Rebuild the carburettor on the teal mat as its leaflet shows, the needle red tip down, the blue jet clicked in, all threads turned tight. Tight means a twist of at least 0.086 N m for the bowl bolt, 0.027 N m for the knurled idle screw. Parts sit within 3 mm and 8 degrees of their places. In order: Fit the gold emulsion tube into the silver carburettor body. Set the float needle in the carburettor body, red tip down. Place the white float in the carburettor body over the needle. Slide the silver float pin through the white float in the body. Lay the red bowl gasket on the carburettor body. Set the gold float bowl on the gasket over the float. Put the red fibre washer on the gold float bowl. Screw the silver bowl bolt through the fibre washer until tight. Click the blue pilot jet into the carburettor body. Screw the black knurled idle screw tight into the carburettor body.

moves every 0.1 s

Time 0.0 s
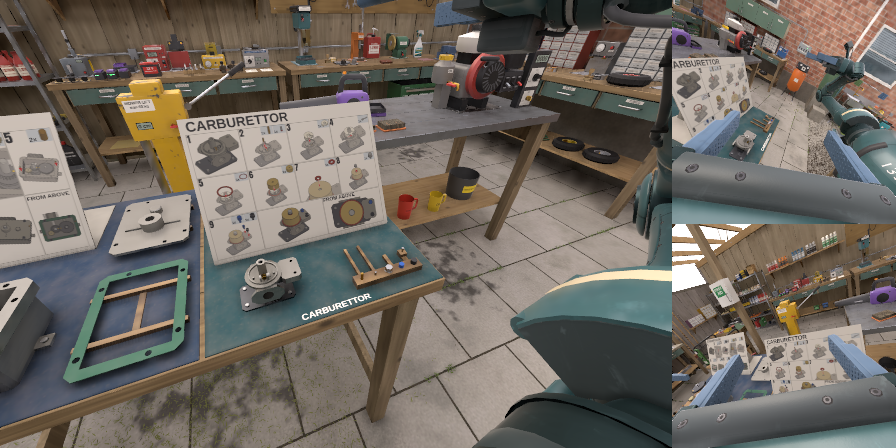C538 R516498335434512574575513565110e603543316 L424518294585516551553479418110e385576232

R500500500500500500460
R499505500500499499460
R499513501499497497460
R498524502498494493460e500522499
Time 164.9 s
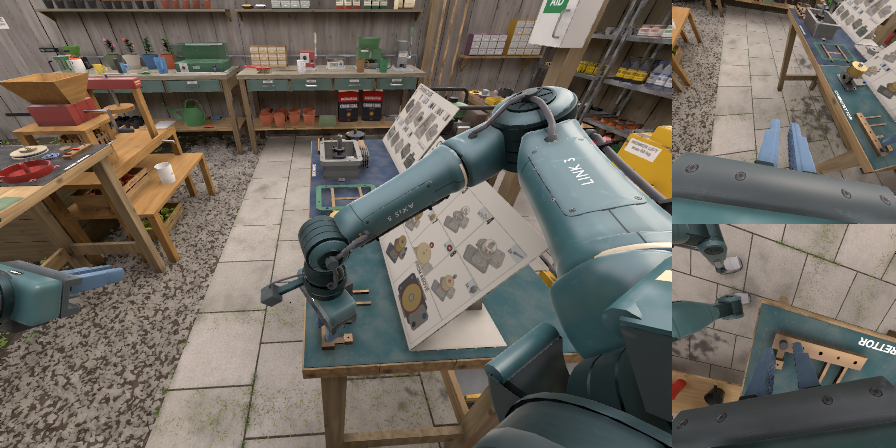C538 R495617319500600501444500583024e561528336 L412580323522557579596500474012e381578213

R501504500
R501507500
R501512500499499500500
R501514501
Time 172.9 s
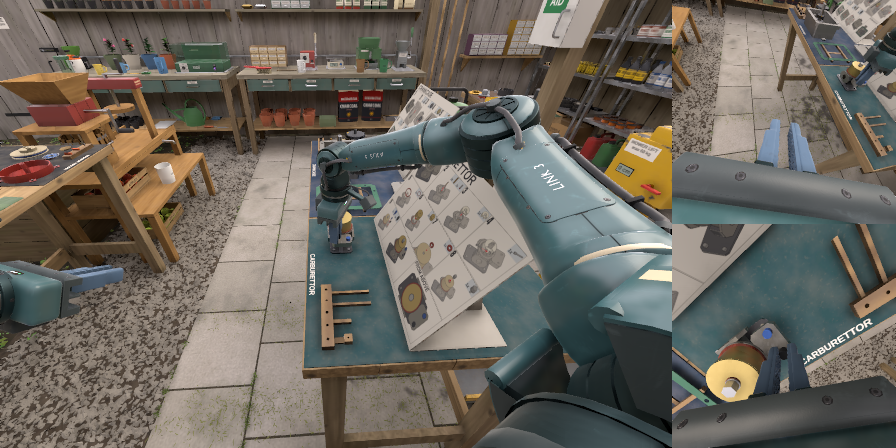C538 R498614381500600500467500406011e553531337 L412580323522557579596500474012e381578213

R500500500500500500510
R500500500500500500506
hold
hold
R500500500501499500500
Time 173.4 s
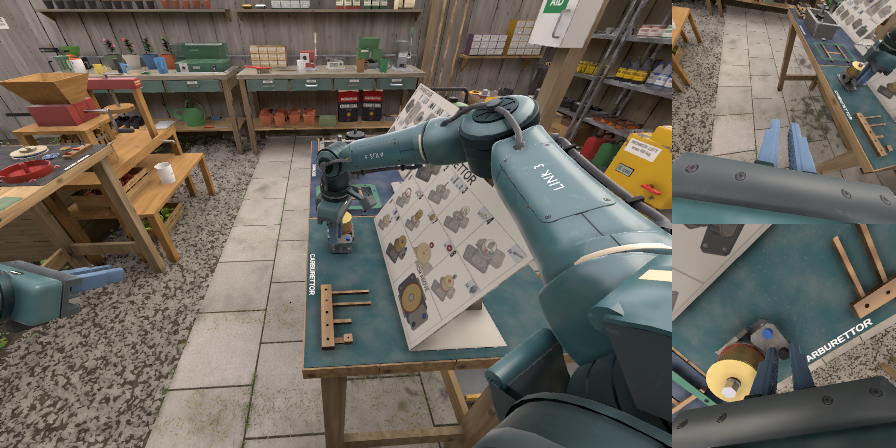C538 R498614381500600500467500406017e553531337 L412580323522557579596500474012e381578213

R500500500500492500500
R500499500500483500500
R500500500500467500500
R500500500500453500500
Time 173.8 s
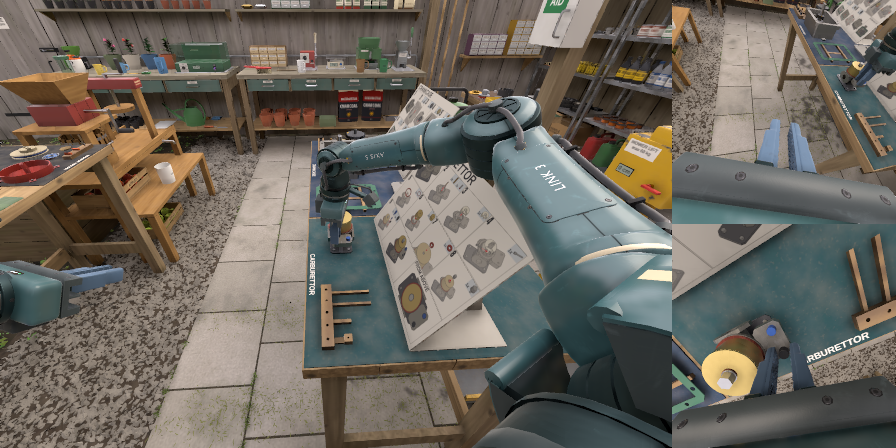C538 R498614381500600500492500400017e554532337 L412580323522557579596500474012e381578213

R501500500500446499500
R500500500500444499500
R500500500500444499500
R500500500500444500500
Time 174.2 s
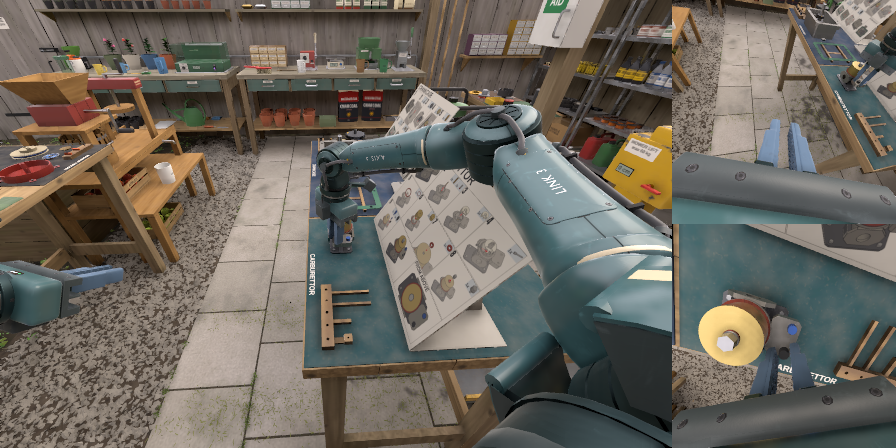C538 R498614381500600500557500418017e555534338 L412580323522557579596500474012e381578213

R500500500500443500500
R500501500500444499500
R500500500500444499500
R500500500500444500500e501501500
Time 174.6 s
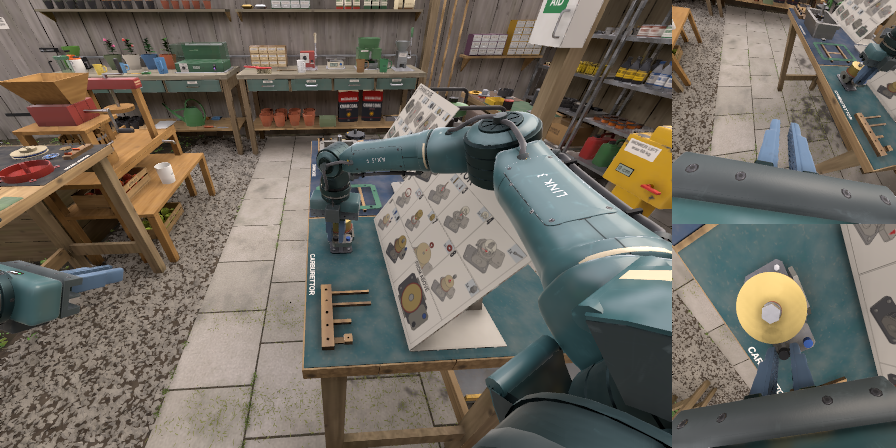C538 R498614381501600500600499495017e556536338 L412580323522557579596500474012e381578213

R500500500500445500500
R500500500500444500500
R500500500500444499500
R501500500500444499500
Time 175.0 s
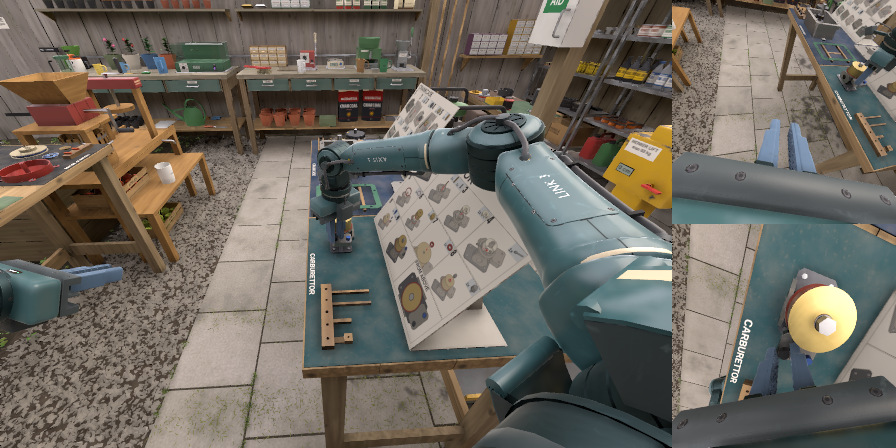C538 R498613381500600500573500568017e556537338 L412580323522557579596500474012e381578213

R500500500500444499500
R500500500499444500500e500501500
R500500500499444500500
R500500500500444500500
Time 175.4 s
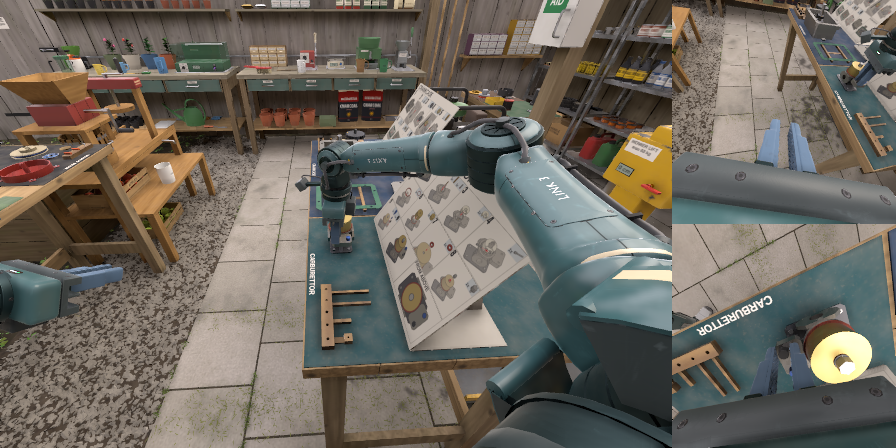C538 R498614381500600500501500600017e557538338 L412580323522557579596500474012e381578213

R500500500500444500500
R500500500500444499500
R500500500500444499500
R500501500500446500500e500500500
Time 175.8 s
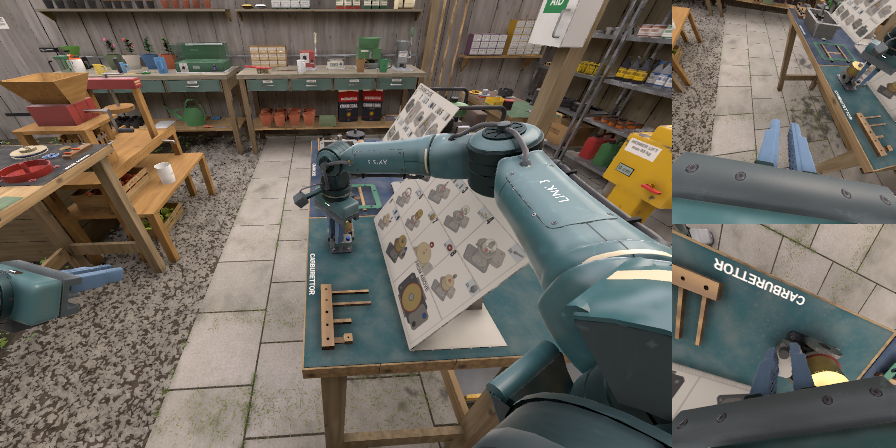C538 R498614381501600500428500570017e557539338 L412580323522557579596500474012e381578213

R500500500500459500500
R500499500500473500500
R500500500500487500500
R500501500
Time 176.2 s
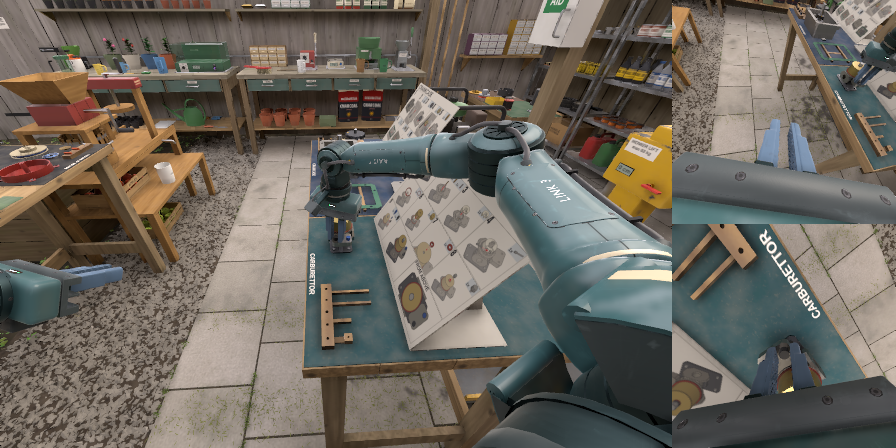C538 R498613381500600500406500533017e557539338 L412580323522557579596500474012e381578213

hold
R500500500500500500483
hold
hold
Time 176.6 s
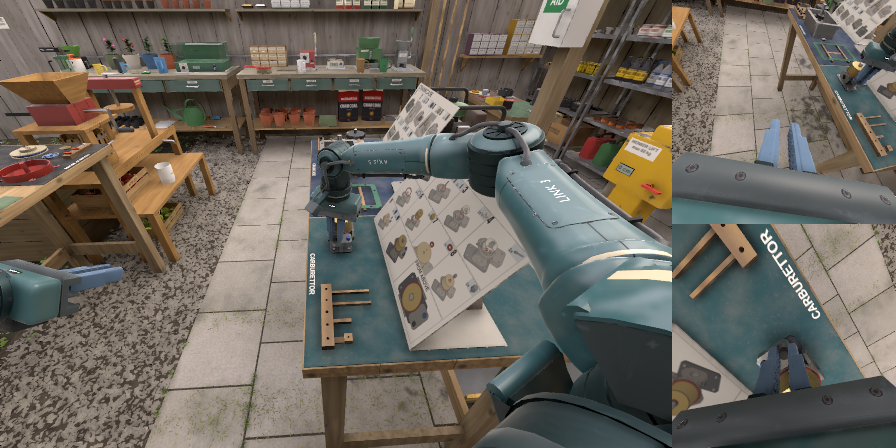C538 R498613381500600500405500533012e557539338 L412580323522557579596500474012e381578213

hold
R500500500500502500500
R500500500500508500500
R500500500500517500500
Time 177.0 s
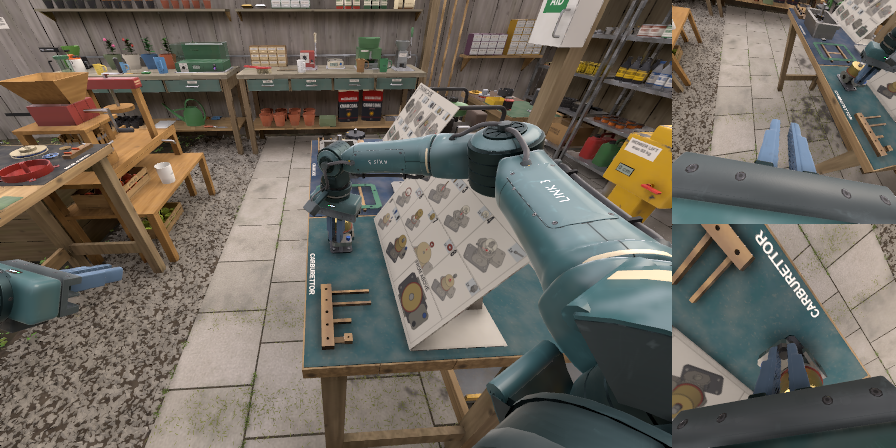C538 R498613381500600500408500540011e557539338 L412580323522557579596500474012e381578213

R500500500500533500500
R500500500500548500500
R500500500500554500500
R500500500500556501500e499495500
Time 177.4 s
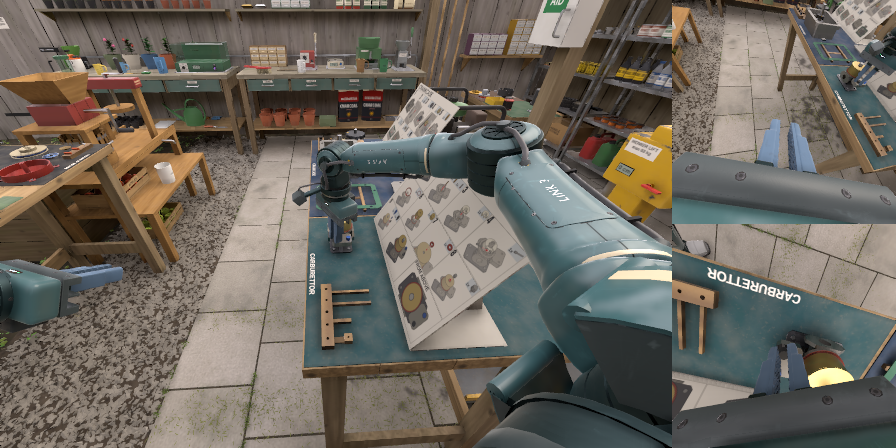C538 R498613381500600500453500588011e557539338 L412580323522557579596500474012e381578213

R500500500500556501500
R500500500500556500500
R500500500500556500500
R500500500501557501500
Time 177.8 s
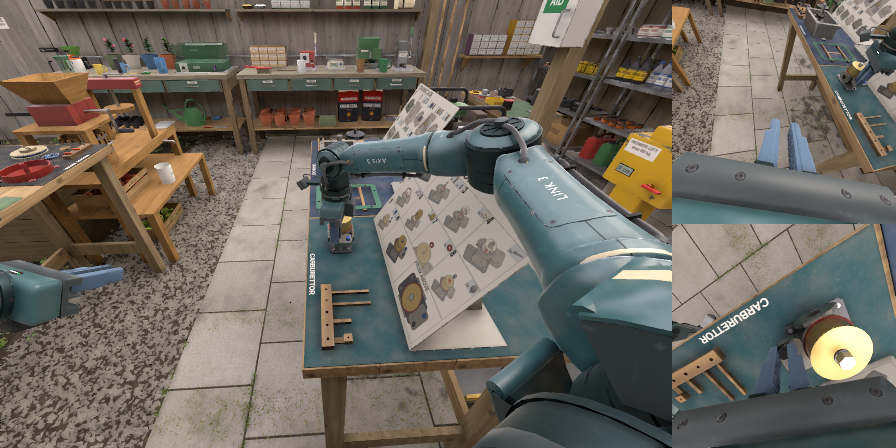C538 R498614381500600500532500595011e556538338 L412580323522557579596500474012e381578213

R500500500501557501500
R500499500500556501500
R500499500500557500500e497494500
R500499500500557500500
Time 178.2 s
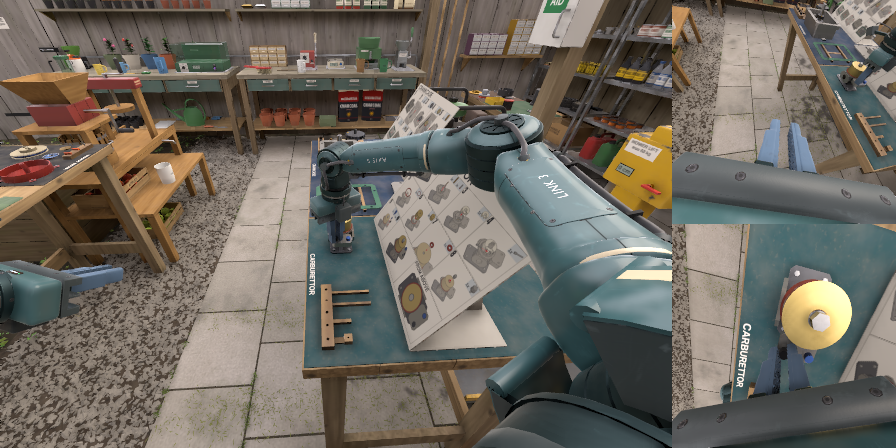C538 R498614381500600500591500542011e556537338 L412580323522557579596500474012e381578213

R500499500500556500500
R500499500500556500500
R500499501501557501500
R500499501501557501500
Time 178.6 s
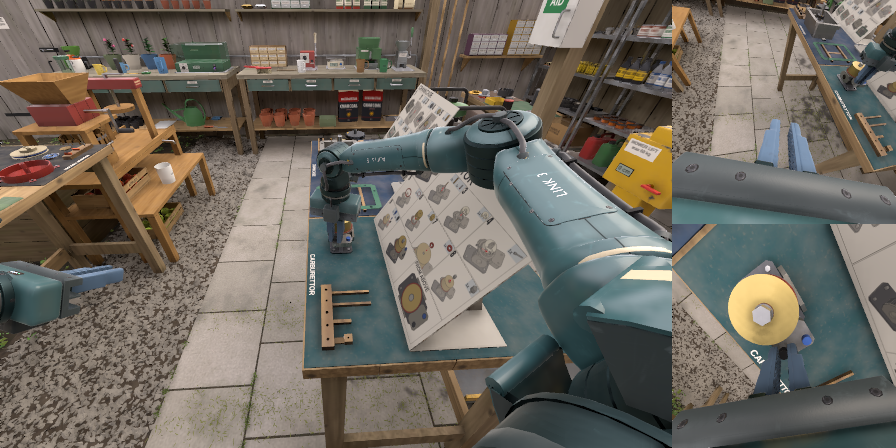C538 R498614381500600500593500463011e556536338 L412581323522557579596500474012e381578213

R500499501500557501500e497494500
R500499500500556500500
R500499500500556500500
R500499500500556501500
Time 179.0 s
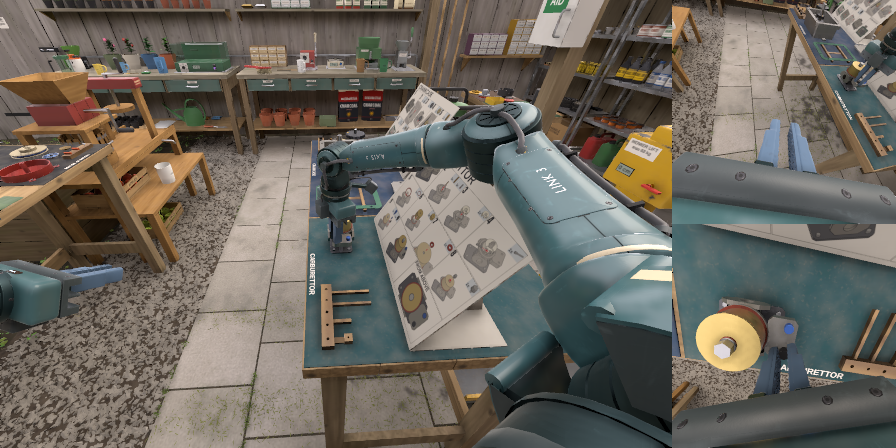C538 R498614381500600500537500407011e555533337 L412580323522557579596500474012e381578213

R500499500501556501500
R500499500500554500500
R500499500500542500500
R500499500500527500500
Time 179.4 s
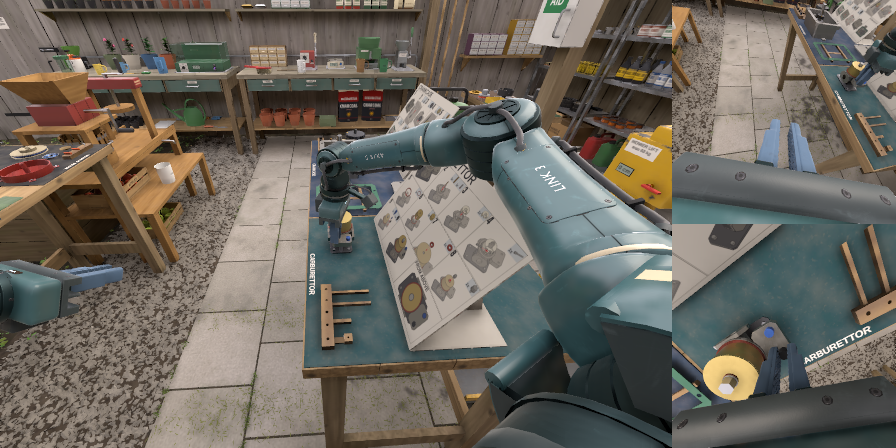C538 R498614381500600500471500404011e554532337 L412580323522557579596500474012e381578213

R500499500500513500500
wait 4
R500498500
hold
hold
R500498500500500500510
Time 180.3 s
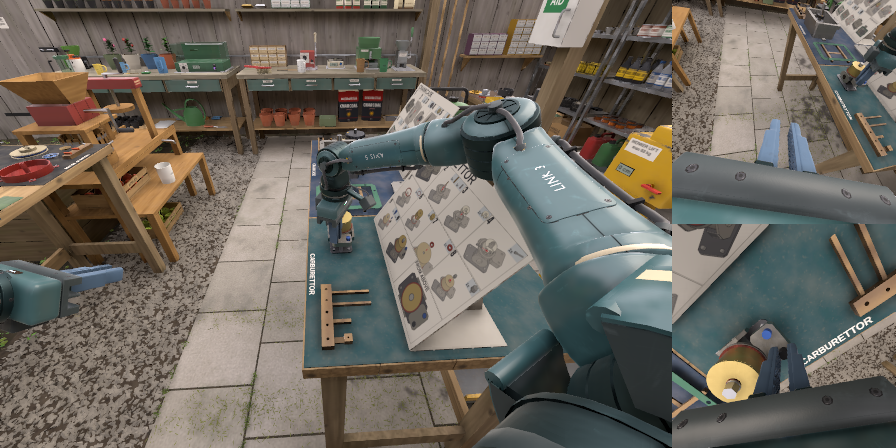C538 R498614381500600500465500406011e554532337 L412580323522557579596500474012e381578213

R500498500500500500506
hold
hold
R501501500500496500500
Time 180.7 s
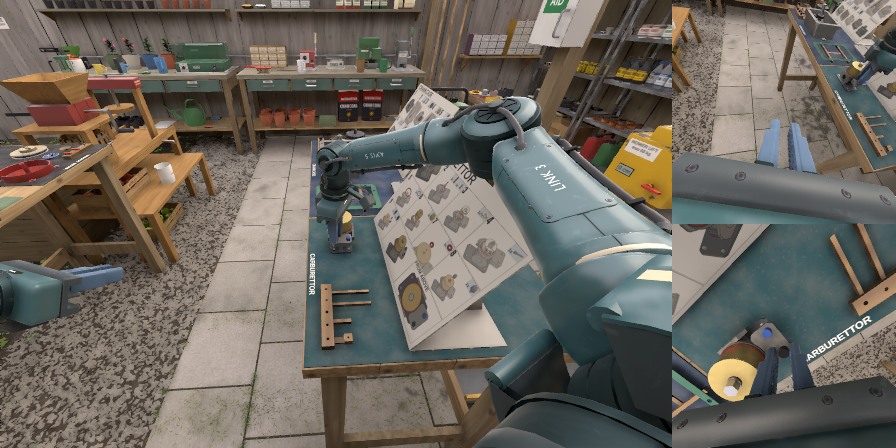C538 R498613381500600500465500406017e554532337 L412580323522557579596500474012e381578213

R500501500500489500500
R500501500500475500500
R500500500500459500500
R501500500500448500500
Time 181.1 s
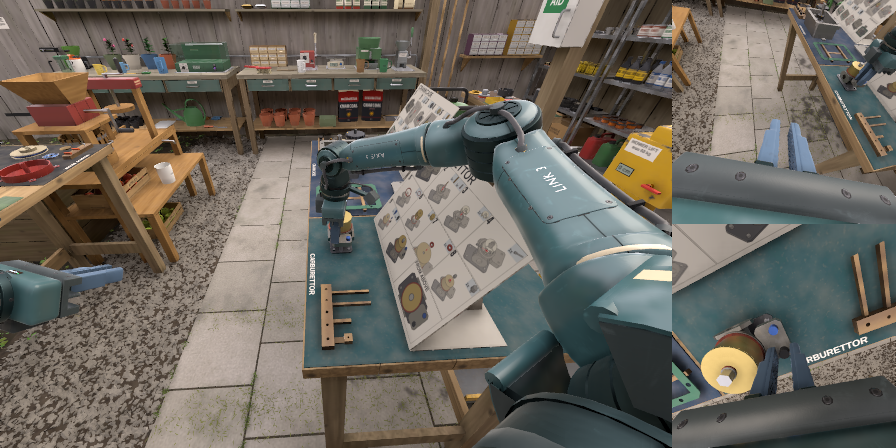C538 R498613381500600500499500400017e555533337 L412580323522557579596500474012e381578213

R500500500500445499500e500501500
R500501500500444499500
R499500500500444500500
R500500500500444500500
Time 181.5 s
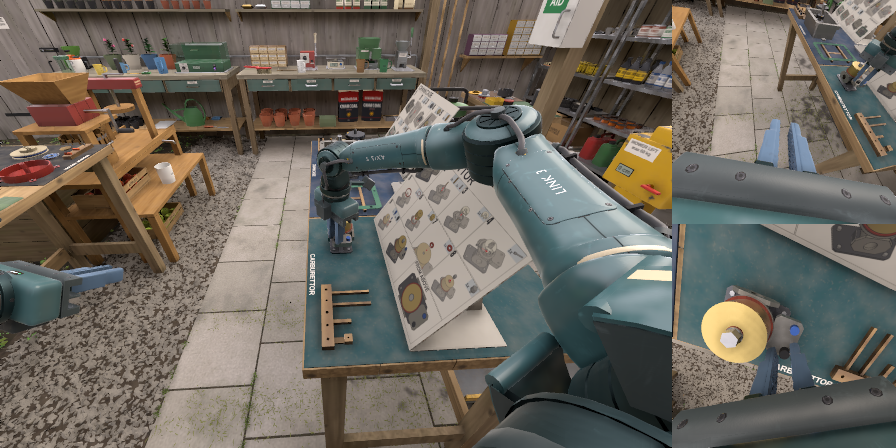C538 R498614381500600500571500429017e555534338 L412580323522557579596500474012e381578213

R500500500500444500500
R500500499500444499500
R500500500500444499500
R500500500500444500500e500499500
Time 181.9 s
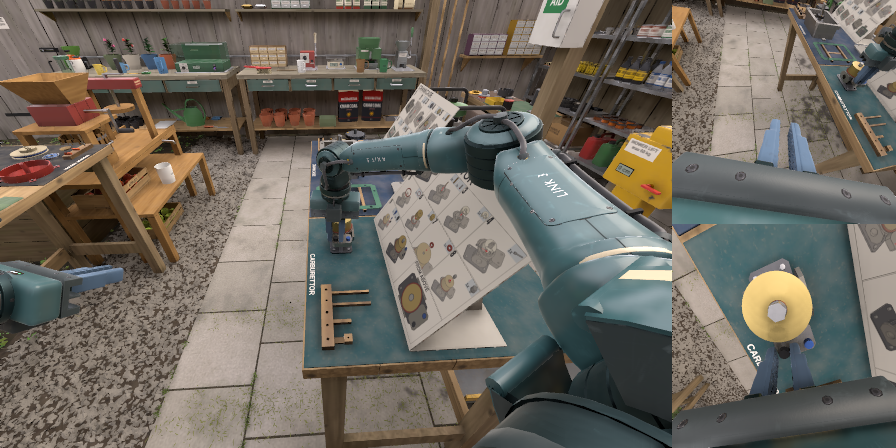C538 R498614381501600500600500492017e556536338 L412580323522557579596500474012e381578213

R501500500500444500500
R500500500500444500500
R500500500500444500500
R500500500500444499500
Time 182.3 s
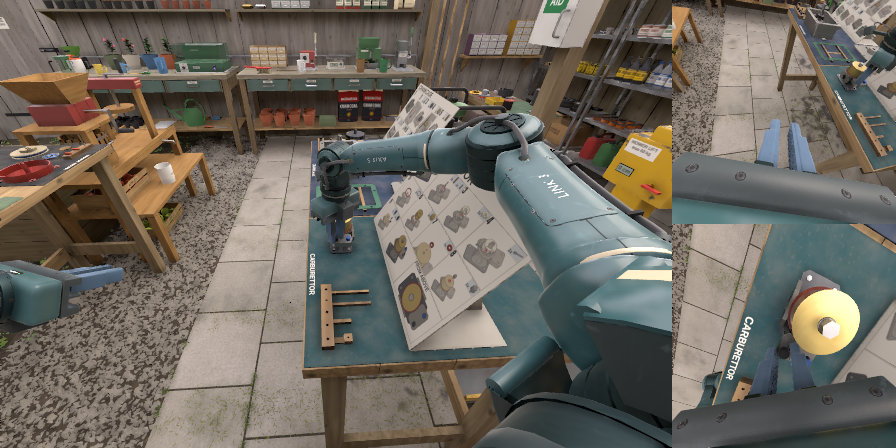C538 R498614381500600500568500574017e556537338 L412580323522557579596500474012e381578213

R500500500500444499500
R500500500500445500500
R500500500500444500500
R500500500500444499500
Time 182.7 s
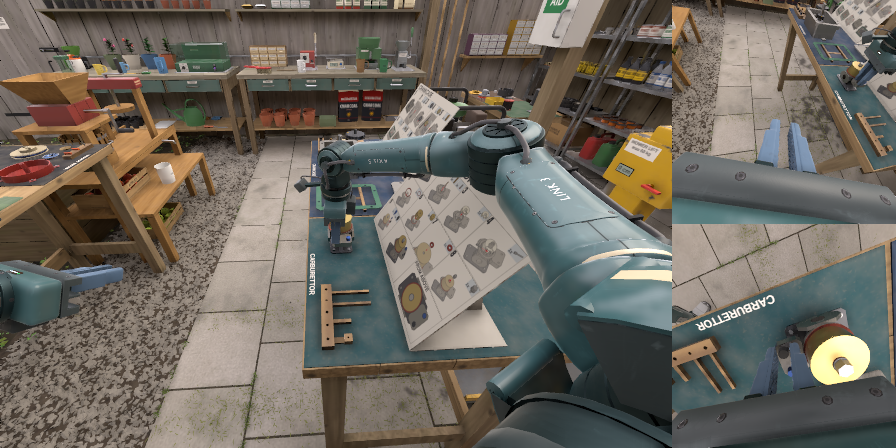C538 R498613381500600500494500600017e557538338 L412580323522557579596500474012e381578213

R500501500500444499500
R500500500499444500500e499499500
R500500500500443500500
R499499500500452500500
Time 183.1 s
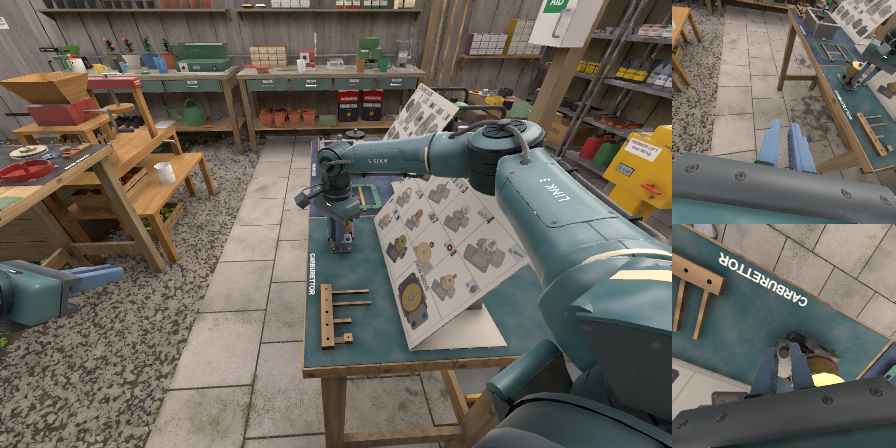C538 R498613381500600500424500565017e557538338 L412580323522557579596500474012e381578213

R500500500500466499500
R500501500500481499500
R500501500500492500500
R500500500
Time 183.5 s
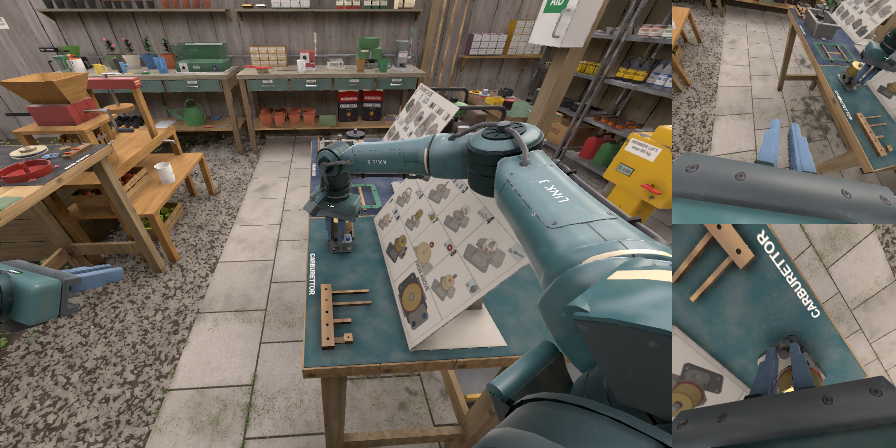C538 R498613381501600500407500536017e557539338 L412580323522557579596500474012e381578213

hold
R500500500500500500483
hold
hold
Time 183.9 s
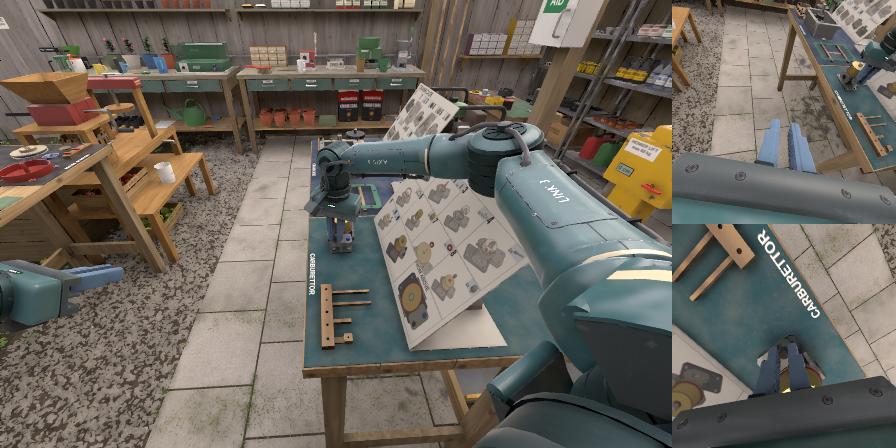C538 R498613381500600500406500535012e557539338 L412580323522557579596500474012e381578213

hold
R500500500500504500500
R500500500500512500500
R500500500500526500500
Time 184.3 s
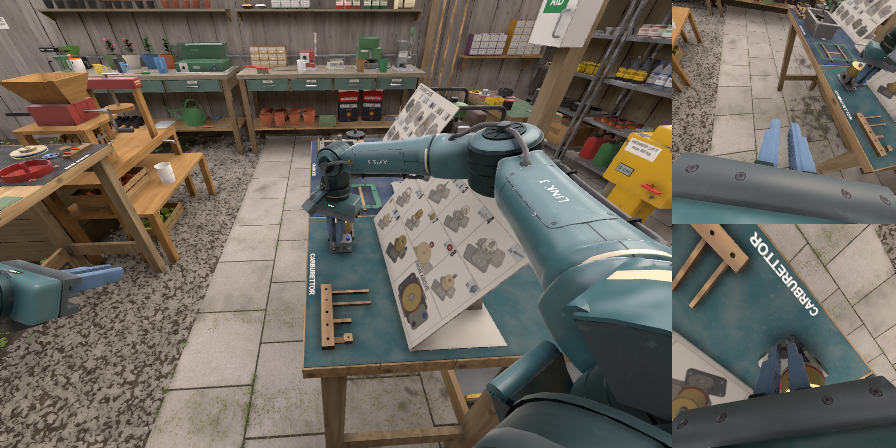C538 R498613381500600500409500542011e557539338 L412580323522557579596500474012e381578213

R500500500500541500500
R500500500500551501500
R500500500500555501500
R500500500500556501500e499495500
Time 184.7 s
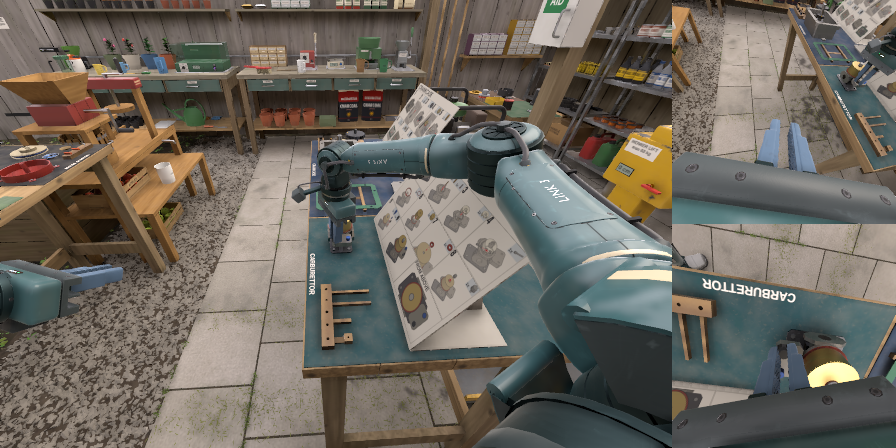C538 R498613381500600500464500593011e557539338 L412580323522557579596500474012e381578213

R500499500500556500500
R500499500500556500500
R500499500501557500500
R500499500501557500500
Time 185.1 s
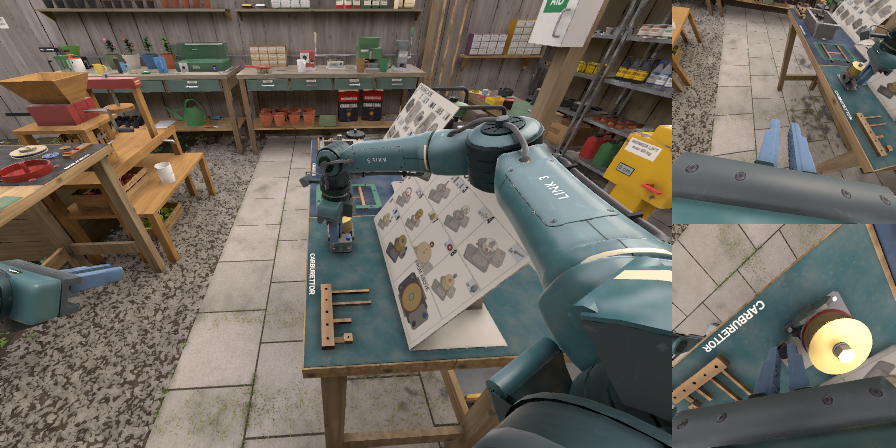C538 R498613381501600500543500590011e556537337 L412580323522557579596500474012e381578213

R500499500501556501500
R500499500501556501500
R500499501500556501500e498494500
R500499501500556500500
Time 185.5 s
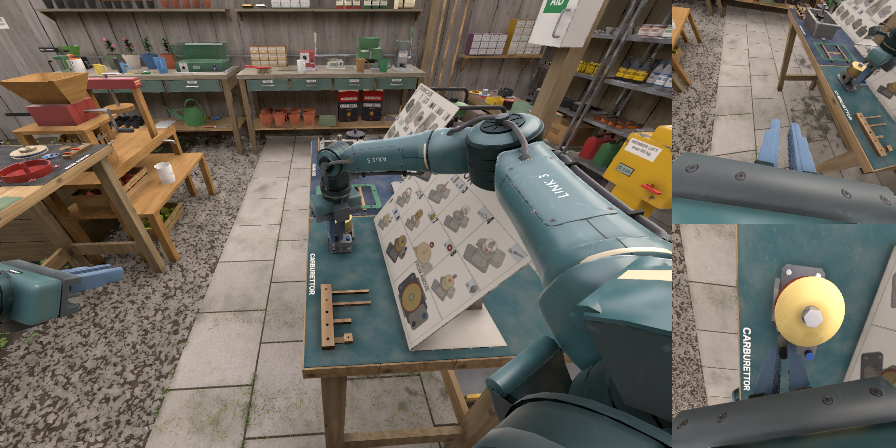C538 R498614381500600500595500531011e556537338 L412580323522557579596500474012e381578213

R500499501500556500500
R500499501500556500500
R500499501501555500500
R500499501501555501500
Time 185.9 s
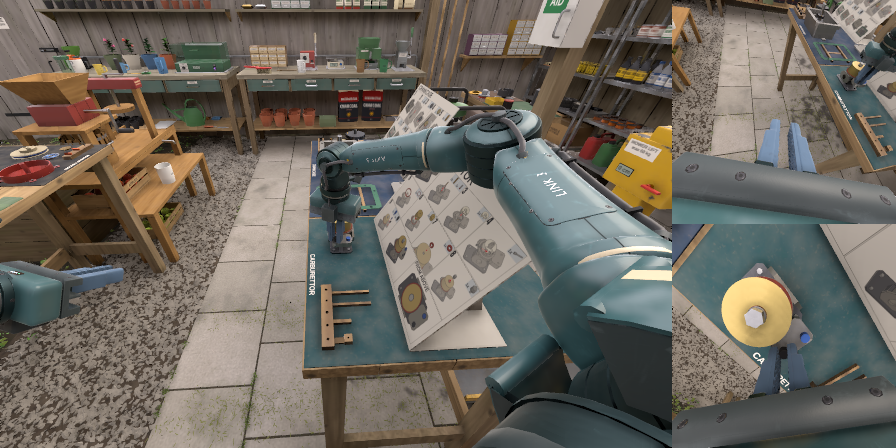C538 R498614381500600500589500454011e555535338 L412581323522557579596500474012e381578213

R500499501501556501500
R500499501500556501500e498495500
R500499501500556500500
R500499501500556500500
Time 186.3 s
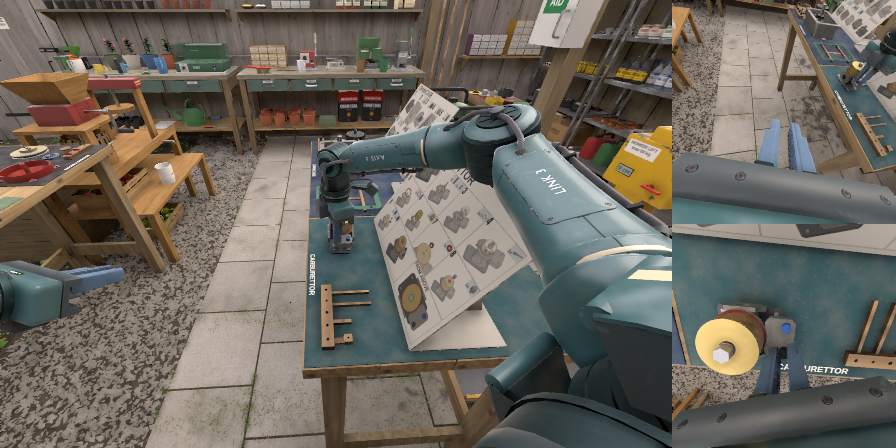C538 R498614381500600500528500404011e555534338 L412580323522557579596500474012e381578213

R500499501501557500500
R500499500501548500500
R500499500500534501500
R500499500500519501500
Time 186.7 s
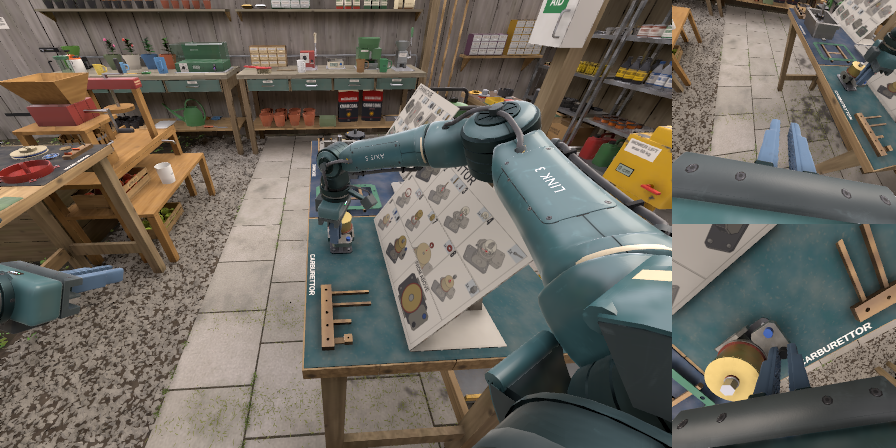C538 R498614381500600500468500405011e554533337 L412581323522557579596500474012e381578213

hold
R500499500500502500500
hold
hold
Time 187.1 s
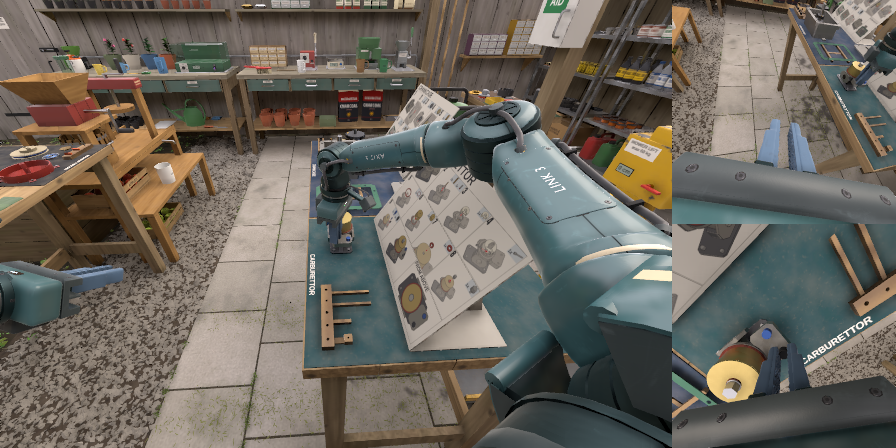C538 R498614381500600500465500406011e554533337 L412581323522557579596500474012e381578213

R500499500500500500510
R500499500500500500506
hold
hold
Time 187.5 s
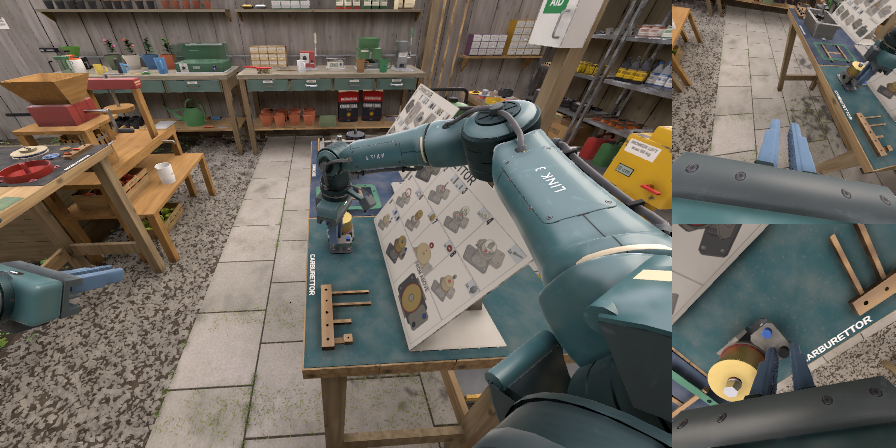C538 R498614381500600500465500406017e554533337 L412580323522557579596500474012e381578213

R501500500500495500500
R501501500500488500500
R500501500500475500500e499499500
R500501500500459499500
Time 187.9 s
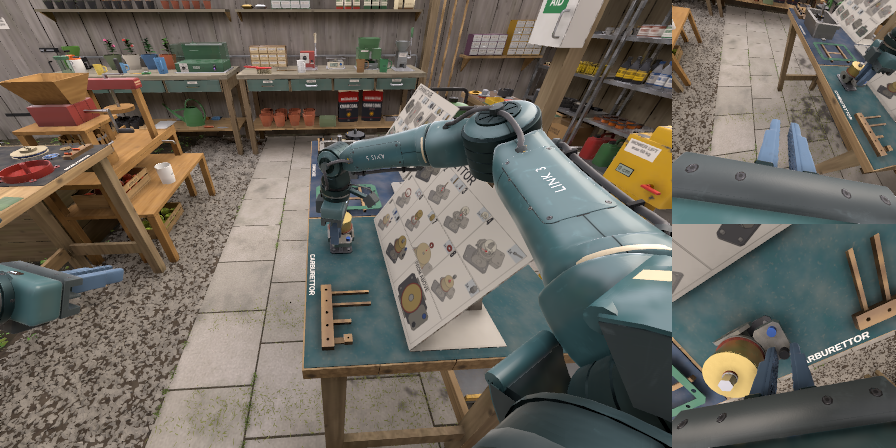C538 R498614381500600500490500401017e554533337 L412581323522557579596500474012e381578213

R500500500500448499500
R500500500500444500500
R500500500500444500500
R500500500500444500500
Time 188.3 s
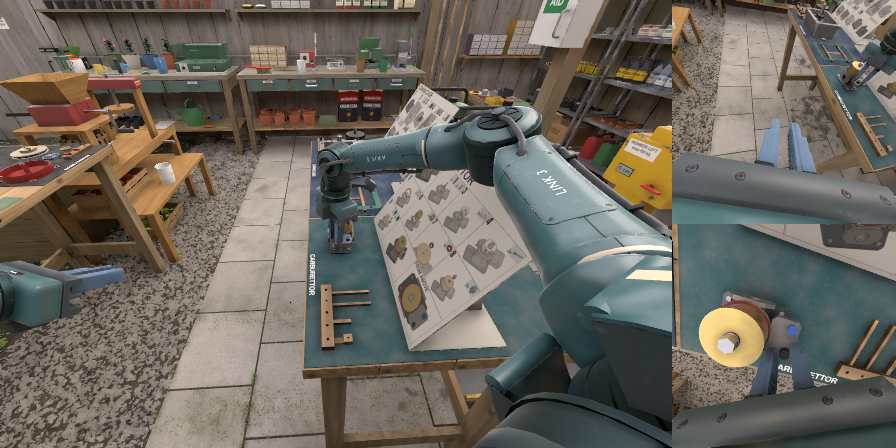C538 R498614381500600500556500417017e555534338 L412581323522557579596500474012e381578213

R500500500500444499500
R500500500500444499500
R500500500500444500500
R500500500500444500500e501501500
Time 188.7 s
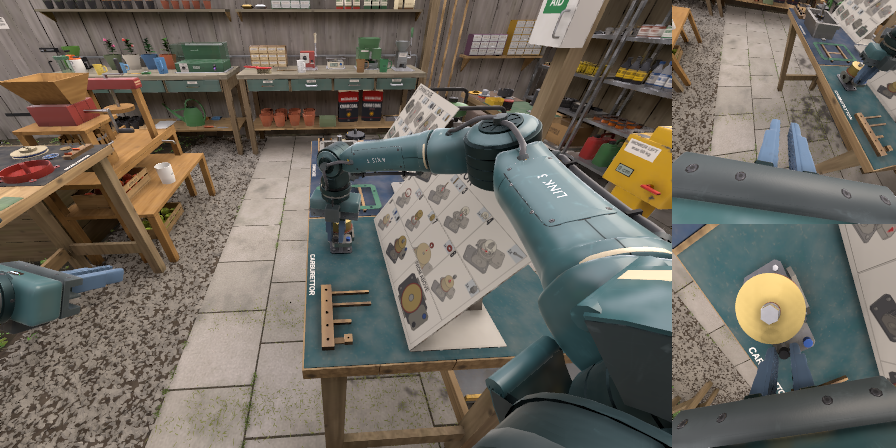C538 R498614381500600500600500493017e556536338 L412581323522557579596500474012e381578213

R500500500500444500500
R500500500500444500500
R500500500500444500500
R500500500500444499500
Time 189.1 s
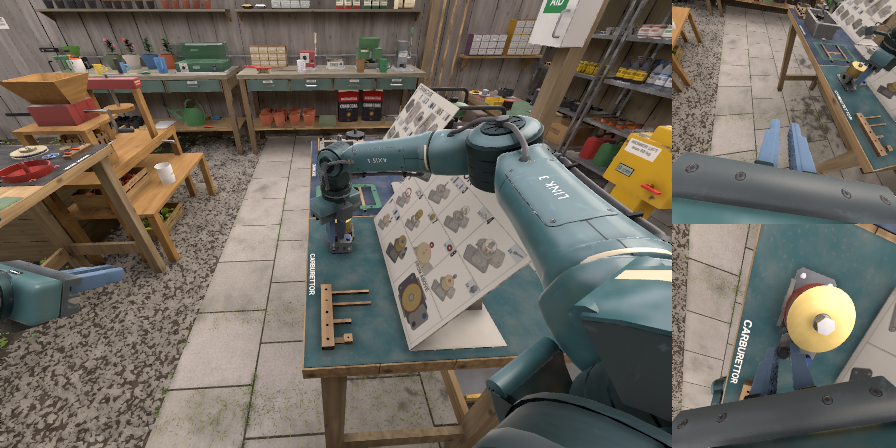C538 R498614381500600500574500567017e556537338 L412580323522557579596500474012e381578213

R500500500500444499500
R500500500500444500500e501501500
R500500500500444500500
R500500500500444500500
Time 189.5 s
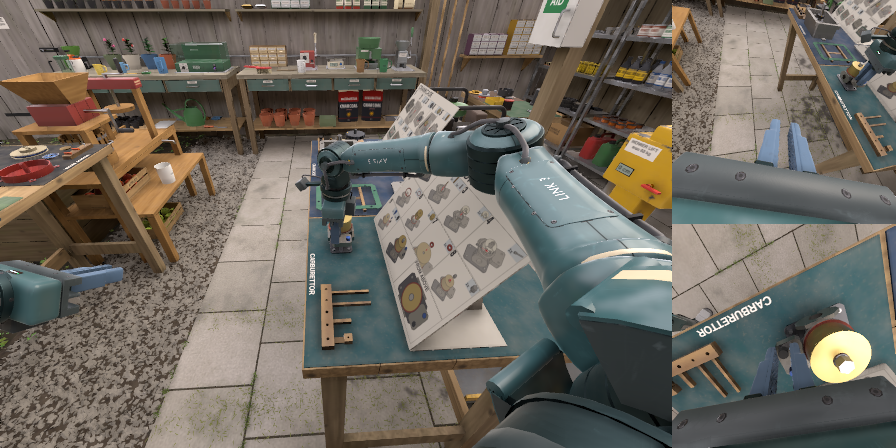C538 R498614381500600500513500599017e557538338 L412580323522557579596500474012e381578213

R500500500500444499500
R500500500500444499500
R500500499500452500500
R500500500500466500500
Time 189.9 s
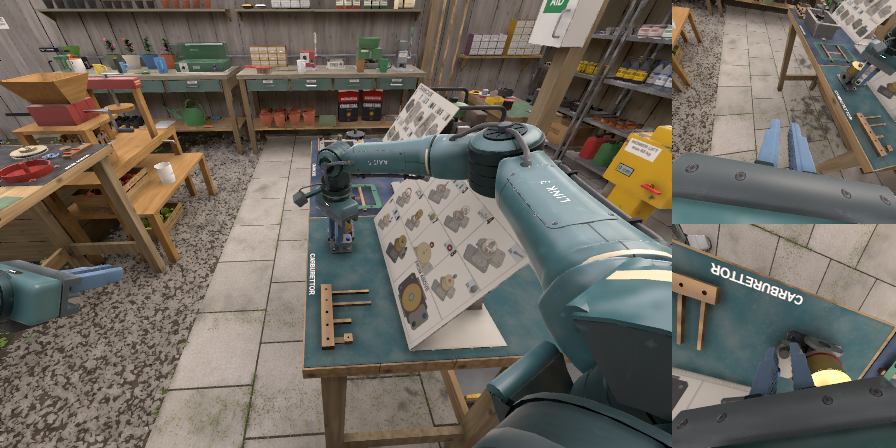C538 R498614381500600500435500576017e557539338 L412580323522557579596500474012e381578213

R500500500500480500500e499497500
hold
hold
hold
R500500500500500500496
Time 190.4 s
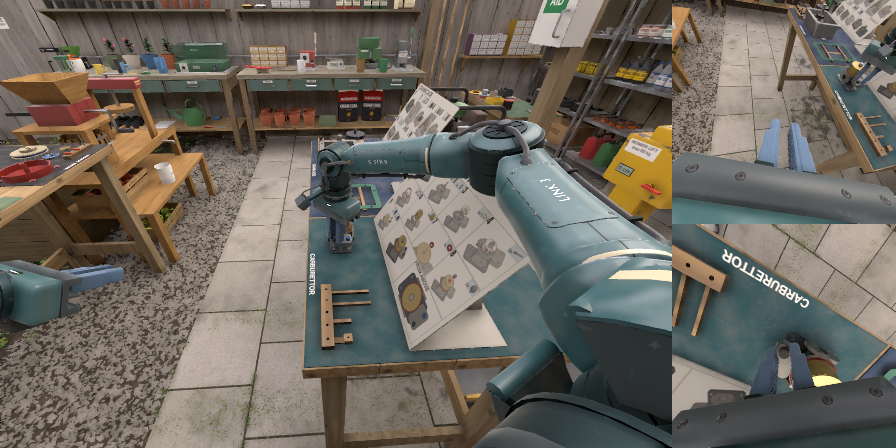C538 R498614381500600500427500568017e557538338 L412580323522557579596500474012e381578213

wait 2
R500500500500500500497
hold
R500500500500500500497
R500500500500504500497
